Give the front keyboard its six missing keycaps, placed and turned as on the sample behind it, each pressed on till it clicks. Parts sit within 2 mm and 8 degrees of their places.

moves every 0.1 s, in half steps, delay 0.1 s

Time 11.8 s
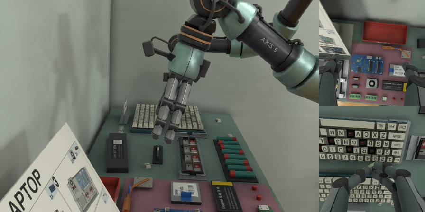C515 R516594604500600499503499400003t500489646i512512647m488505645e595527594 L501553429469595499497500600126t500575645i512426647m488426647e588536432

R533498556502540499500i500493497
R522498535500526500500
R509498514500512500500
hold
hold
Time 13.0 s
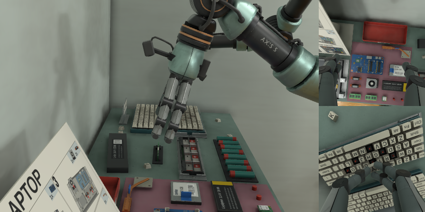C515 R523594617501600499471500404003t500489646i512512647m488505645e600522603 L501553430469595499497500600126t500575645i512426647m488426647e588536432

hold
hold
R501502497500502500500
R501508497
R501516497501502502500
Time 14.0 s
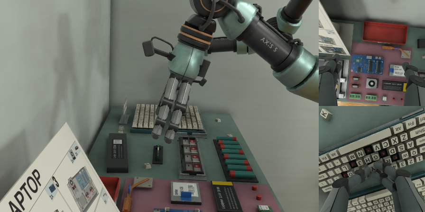C515 R523599617500600500468500405003t500489646i512512647m488505645e600524600 L501553430469595499497500600126t500575645i512426647m488426647e588536432

hold
Rt500502499i500496498
Rt500501500i500499500
Rt500498500i500501500m500502500
Rt500497500i500503500m500503500
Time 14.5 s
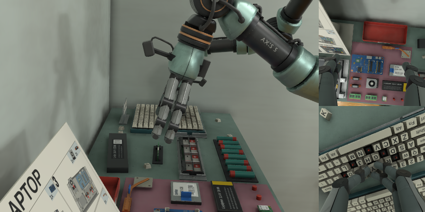C515 R523599617500600500468500405004t500488646i512513648m488505645e600524600 L501553430469595499497500600126t500575645i512426647m488426647e588536432

Rt500496500i500504500m500505500
Rt500495500i500505500m500507501
Ri500504499m500507501
Rt500496499m500506501
Ri500500499m500504501
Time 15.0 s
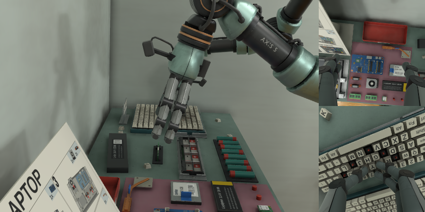C515 R523599617500600500468500405015t500483646i512518647m488513646e600524600 L501553430469595499497500600126t500575645i512426647m488426647e588536432

Rt500499500i500498500
Rt500501500
hold
Rt500502500
Rt500501500
hold
R503494495496500501500
R501488489491500505500
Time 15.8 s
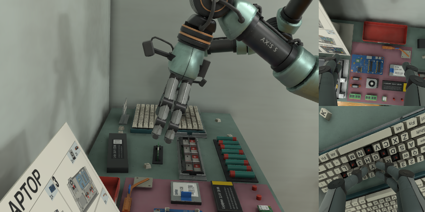C515 R523599617500600498468498405016t500483645i512516646m488516646e600523601 L501553430469595499497500600126t500575645i512426647m488426647e588536432

R501486483485500507500
R500490481483500506500
R499496484487500504500
R499504490
R503514495
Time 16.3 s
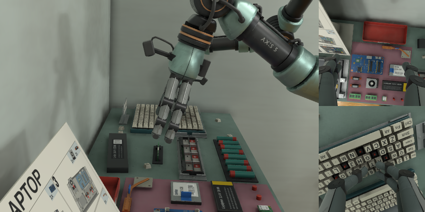C515 R523598613495599488469487406016t500483645i512516646m488516646e601522603 L501553430469595499497500600126t500575645i512426647m488426647e588536432

R501518497
R503522497
R503528495498500501500t500498502
R503530495t500496503
R502528493
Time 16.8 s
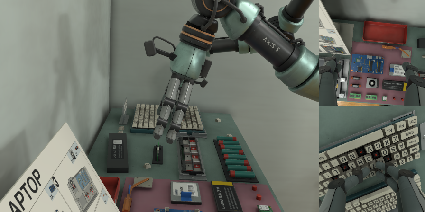C515 R523599614495599489469488406012t500487643i512516646m488516646e600523602 L502552429469595499497500600126t500575645i512426647m488426647e588536432

Rt500493504
Rt500492505
Rt500491505
R501516491t500490505
R501494491t500489506
R506480492496504499500t500490505
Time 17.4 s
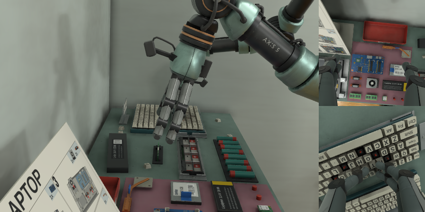C515 R523599613495599489469488406015t500484645i512516646m488516646e600523602 L501553429469595499497500600126t500575645i512426647m488426647e588536432

R516476491497510499500
R536474475501524497500t500501499
R565480455504542494500t500505497
R584488441504556492500t500506497
R587494438504562492500
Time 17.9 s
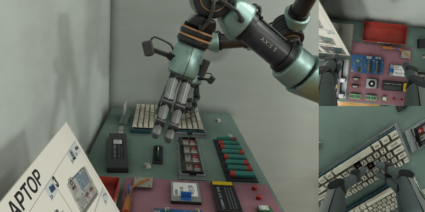C515 R535594604496600491442491419018t500481646i512516646m488516646e615519607 L501552430469595499497500600126t500575645i512426647m488426647e588536432

R588498435506566492500
R586500436506566494500
R586502436506564494500
R585506438507562496500
R568514450505550496500
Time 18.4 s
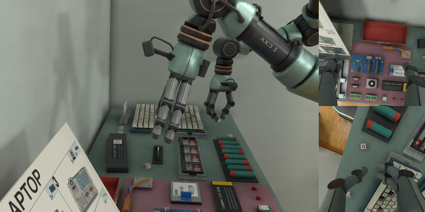C515 R558595587499600499406499465016t500483645i512516646m488516646e634518606 L501553430469595499497500600126t500575645i512426647m488426647e588536432

R541522470501530497500
R519522487499514498500
R505510496500504500500
hold
hold
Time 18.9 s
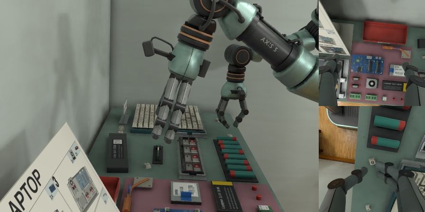C515 R563599583500600500402500479016t500483645i512516646m488516646e639521601 L501553430469595499497500600126t500575645i512426647m488426647e588536432

hold
R502506499
R502516499
R500530500
R500538500
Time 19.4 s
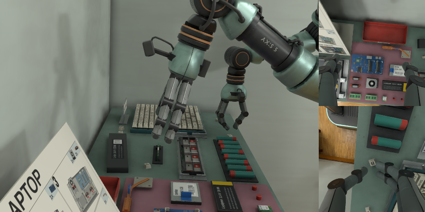C515 R563601583500600500402500479016t500483645i512516646m488516646e639522599 L501553430469595499497500600126t500575645i512426647m488426647e588536432

R501534497
R502522499
R502510499
hold
hold
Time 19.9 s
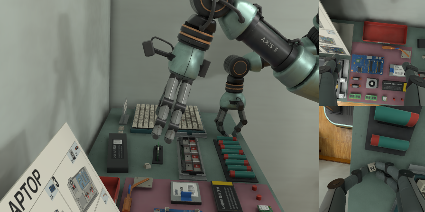C515 R563608583500600500402500479016t500483645i512516646m488516646e639526594 L501553429469595499497500600126t500575645i512426647m488426647e588536432

Rt500504500i500495500m500496500
hold
Rt500505500m500496500
Rt500505500i500495500m500496500
Rt500505500i500495500m500496500
Rt500501500i500500499m500496501
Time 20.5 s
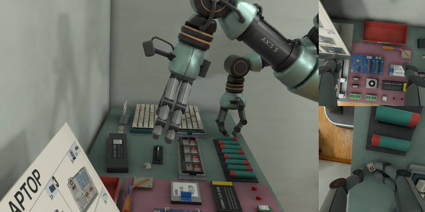C515 R564608584500600500402500479009t500485646i512511647m488511646e639526594 L501553429469595499497500600126t500575645i512426647m488426647e588536432

R497502499500500500500i500500499m500495500
Rt500503499i500498499m500498500
R500502500t500507498i500495499m500499499
Rt500509497i500494499m500498498
R502496499
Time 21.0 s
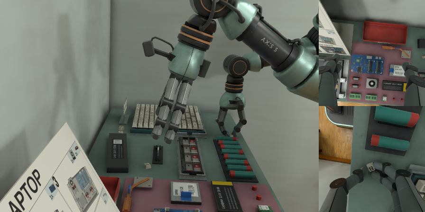C515 R563608583501600500402501479006t500485646i512510647m488506646e638526594 L501553429469595499497500600126t500575645i512426647m488426647e588536432

R500484500i500494498
R499462503500496500500t500505498i500493497
R492438509500490500500i500492497
R479436526500476500500
R459454547500454500500
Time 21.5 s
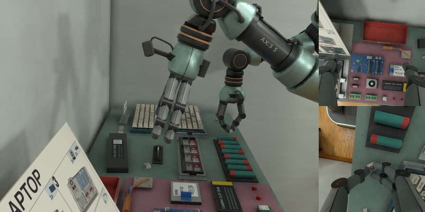C515 R562600584500600500403500476003t500488646i512511647m488505645e637522600 L501553429469595499497500600126t500575645i512426647m488426647e588536432

R442478561500440500500
R434490568500436500500
R434496568500436500500
R437498565500436500500
R441498564500434500500
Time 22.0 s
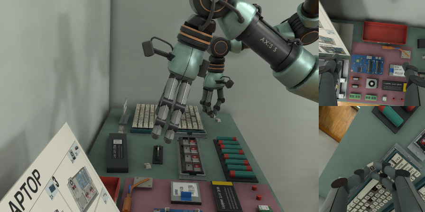C515 R545594602501600500432501427003t500488646i512511647m488505645e621518609 L501553430469595499497500600126t500575645i512426647m488426647e588536432

R446498560501438502500
R455498549501450502500
R469498533500466500500
R484498516502482499500
hold
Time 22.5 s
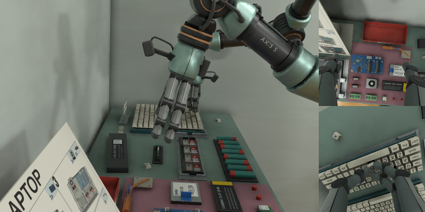C515 R533594615501600499469500405003t500488646i512511647m488505645e611519608 L501553430469595499497500600126t500575645i512426647m488426647e588536432

R502496499501498502500
hold
hold
R501502497
R501506497500502500500
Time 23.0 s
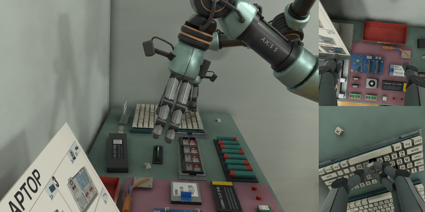C515 R532594616500600500472500404003t500488646i512511647m488505645e610519607 L501553430469595499497500600126t500575645i512426647m488426647e588536432

R503514495500504500500t500504499i500491496
R504518494501504502500
R503516497
R502510499500502500500
hold
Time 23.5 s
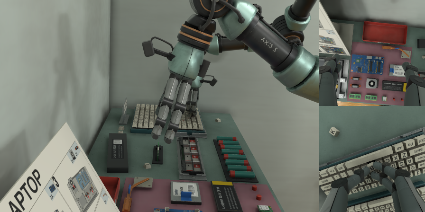C515 R533599616500600500470500405004t500487646i512510647m488505645e610521605 L501553430469595499497500600126t500575645i512426647m488426647e588536432

hold
R503498497
hold
Rt500504499i500494498
Rt500501499i500498499
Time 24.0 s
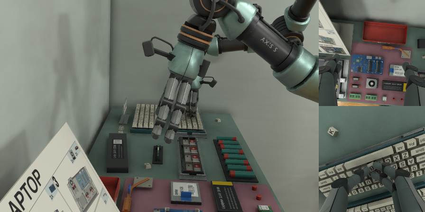C515 R533599615500600500469500405004t500487646i512510647m488505645e610522605 L501553430469595499497500600126t500575645i512426647m488426647e588536432

Rt500499500i500501500m500501500
Rt500498500i500502500m500503500
Rt500497500i500503500m500504500
R502498499t500495500i500504499m500505500
Ri500503500m500507501
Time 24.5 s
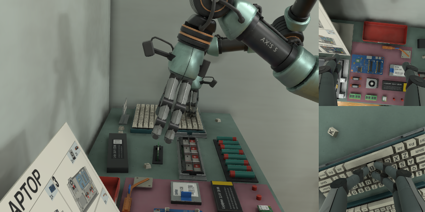C515 R533599615500600500469500405009t500484646i512513647m488507645e610522605 L501553430469595499497500600126t500575645i512426647m488426647e588536432

Rt500497499i500502500m500507501
Rm500505501
Rt500501500m500503501
hold
hold
Rt500501500
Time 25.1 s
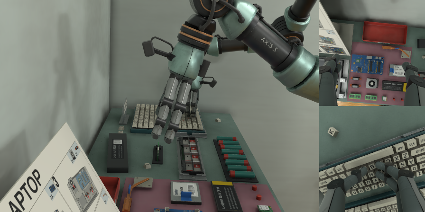C515 R533599615500600500469500405016t500482646i512516647m488515646e610522605 L501553430469595499497500600126t500575645i512426647m488426647e588536432

R501496497
R502492493494500502500
R502486487487500504500
R503488482483500506500
R500492481484500508500
R502500487489500504500
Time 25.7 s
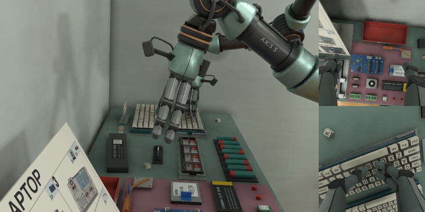C515 R532597613497600492469492405016t500483646i512516647m488515646e611520607 L501553430469595499497500600126t500575645i512426647m488426647e588536432

R503508495496502501500
R499508498500514500500
R497504499500526500500
R499512498500520500500
R501520497
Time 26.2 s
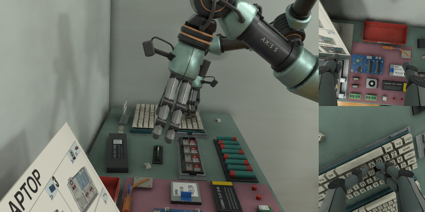C515 R532598612495599488460487409015t500483645i512516647m488515646e611519607 L501553429469595499497500600126t500575645i512426647m488426647e588536432

R501526497
R501530496t500497502
R500530494t500495503
Rt500494504
Rt500493505
